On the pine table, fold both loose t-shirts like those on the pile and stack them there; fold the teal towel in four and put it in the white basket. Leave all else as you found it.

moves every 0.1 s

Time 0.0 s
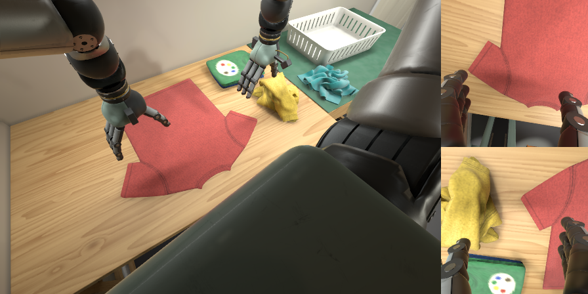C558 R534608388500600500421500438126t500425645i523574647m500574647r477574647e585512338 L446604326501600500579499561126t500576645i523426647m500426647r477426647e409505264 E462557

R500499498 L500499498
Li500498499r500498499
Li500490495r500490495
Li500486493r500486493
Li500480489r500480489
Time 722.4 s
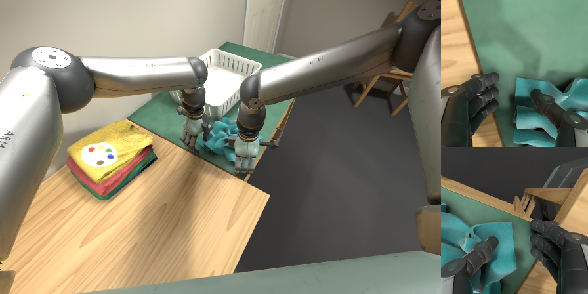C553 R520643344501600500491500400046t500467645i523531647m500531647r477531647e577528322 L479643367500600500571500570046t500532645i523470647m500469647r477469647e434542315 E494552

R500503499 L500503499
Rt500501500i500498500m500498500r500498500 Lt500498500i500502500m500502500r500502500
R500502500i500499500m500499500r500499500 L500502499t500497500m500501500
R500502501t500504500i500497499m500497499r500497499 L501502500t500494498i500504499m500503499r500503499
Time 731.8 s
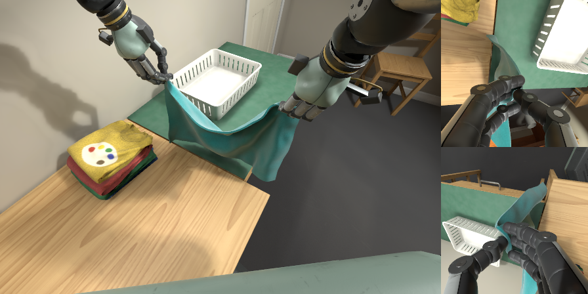C553 R540568332491592537464532412002t500482643i523494643m500501647r477496644e616497279 L461568365533592520537468588001t500507643i523505643m500489647r477503644e394507290 E494552

R508479502503496500500 L494479494503497498500
R507480502503496500500 L494481494502497498500
R506481502504496500500 L495481495502497497500
R506482502504497500500 L495482495502498498500
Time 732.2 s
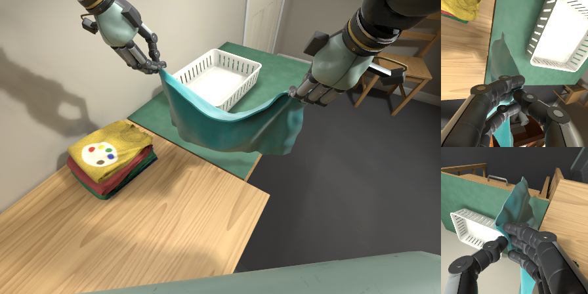C553 R543559333488590542469536412002t500482643i523494643m500501647r477496644e619499274 L459559363535590525531464588001t500507643i523505643m500489647r477503644e389506286 E494552

R506483502503497500500 L495483495502498498500
R506484502503497500500 L496483495502498498500
R506484500503497500500e505501492 L497480494503498498500
R505484497503497501500e504500493 L498476493504498497500
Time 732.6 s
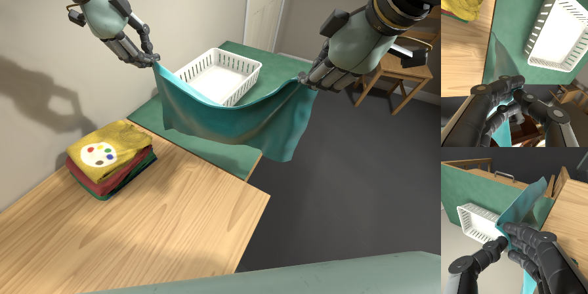C553 R546553334486589544473540412002t500482643i523494643m500501647r477496644e622499269 L457555361536590526528463588001t500507643i523505643m500489647r477503644e387505281 E494552

R504488494 L500477491
R501496491501500500500 L501495491501500500500
hold
L503496493501501500500
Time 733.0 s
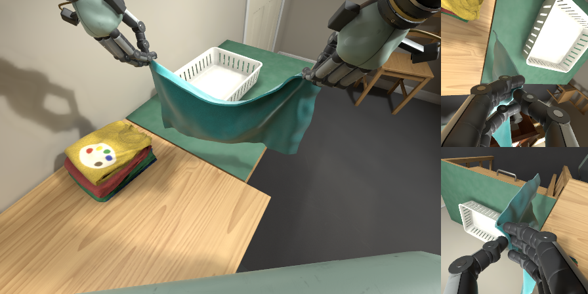C553 R547550333485588545474541412002t500482643i523494643m500501647r477496644e623500265 L456554359537589527526462589001t500507643i523505643m500489647r477503644e386505277 E494552

L503496494
hold
hold
hold
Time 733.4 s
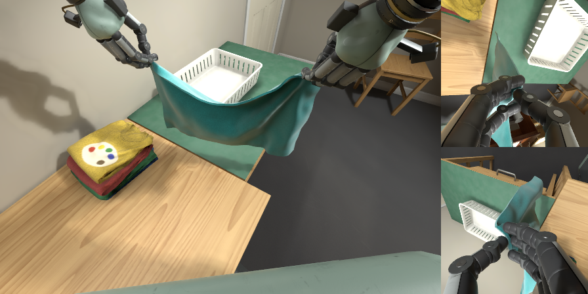C553 R547550334485588546474541413002t500482643i523494643m500501647r477496644e623500268 L456555360537589527526462589001t500507643i523505643m500489647r477503644e386505281 E494552

hold
E502493
E505476
E508461
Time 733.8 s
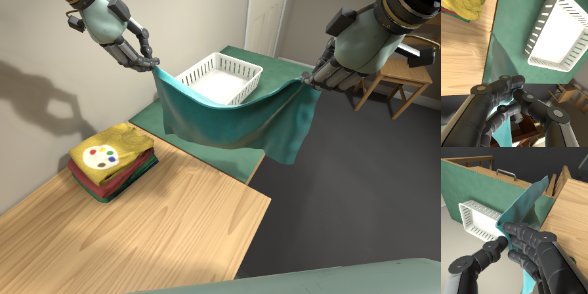C551 R547551333485588546474541413002t500482643i523494643m500501647r477496644e623500268 L457555361537589527527462588001t500507643i523505643m500489647r477503644e387506282 E494550

E508459
hold
hold
hold
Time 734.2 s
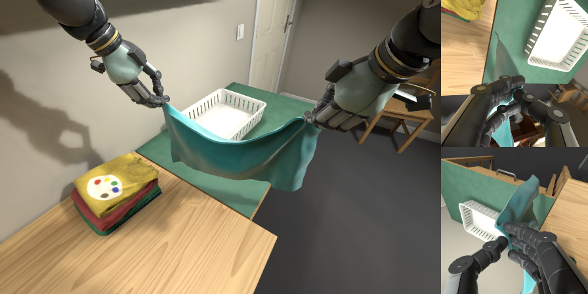C543 R550554330487588546471541413002t500482643i523494643m500501647r477496644e624503263 L460558360538589526530462588001t500507643i523505643m500489647r477503644e389509284 E496542

hold
hold
hold
hold
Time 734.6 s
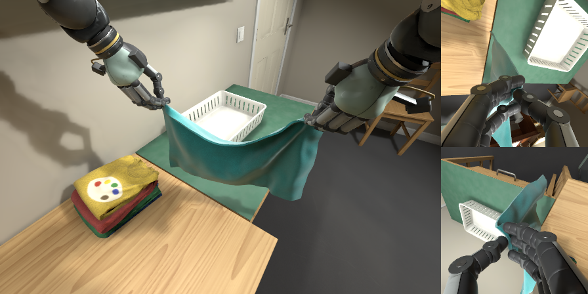C543 R550554330487588546471541414002t500482643i523494643m500501647r477496644e624503263 L461558360538589526530462588001t500507643i523505643m500489647r477503644e389509284 E496542

hold
hold
hold
hold
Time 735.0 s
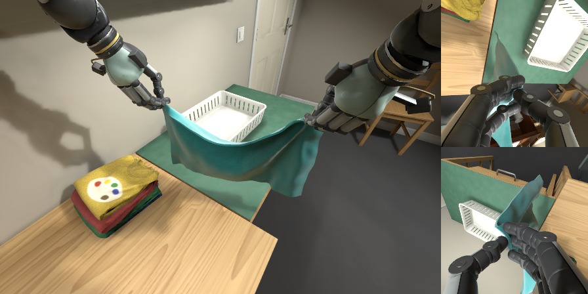C543 R550554330487588546471541414002t500482643i523494643m500501647r477496644e624503263 L461558360538589526530462588001t500507643i523505643m500489647r477503644e389509284 E496542

hold
hold
hold
hold
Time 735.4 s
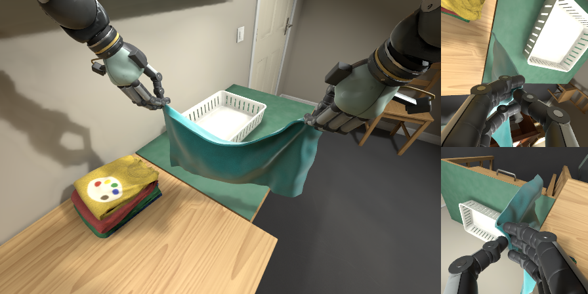C543 R550554330487588546471541414002t500482643i523494643m500501647r477496644e624503263 L461558360538589526530462588001t500507643i523505643m500489647r477503644e389509284 E496542

hold
hold
hold
hold
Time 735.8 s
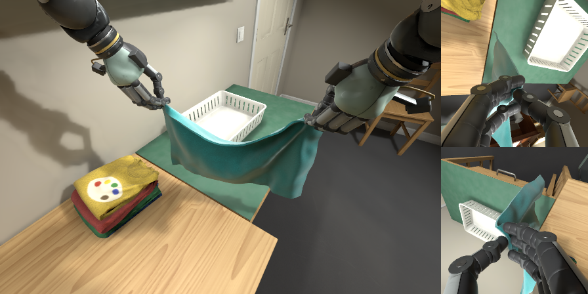C543 R550554330487588546471541414002t500482643i523494643m500501647r477496644e624503263 L461558360538589526530462588001t500507643i523505643m500489647r477503644e389509284 E496542

hold
hold
hold
hold
